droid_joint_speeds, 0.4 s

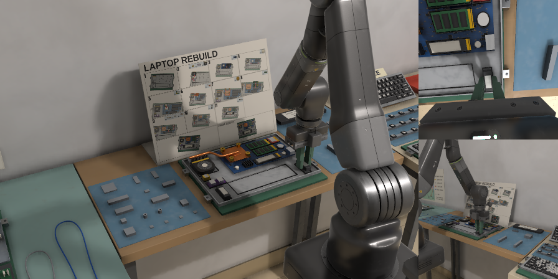R joints 8 37 110 0 33 -8, 424 -115 30, 0 0 -100, 1 -100 0, 17. Torso joints 433. Base. Camera -507 653 835, 76 -38 -52, -45 -89 -1

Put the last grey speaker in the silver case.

[0.01, 0.02, 0.01, 0.01, -0.05, -0.02, 0.76, 0.000, 0.000, 0.000, 0.000]
